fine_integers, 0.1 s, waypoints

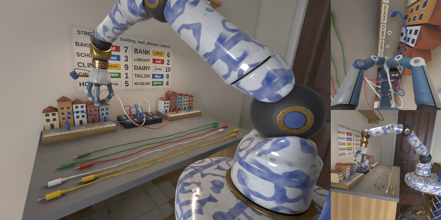R 630 223 135, 16 8 -98, 92 -37 12, 8, tips 0 -11 143, 11 3 131, -12 4 131. Base. Camera -44 341 279, 80 -55 -25, -56 -83 4
62951,22340,13471,25617,17493,2712,777,0,-1118,14284,1130,339,13139,-1205,396,13126,0,0,0

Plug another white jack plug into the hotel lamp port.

65073,18844,10596,21627,20911,2240,0,0,-607,14043,-431,-187,11888,361,-186,11908,-4,-17,-10
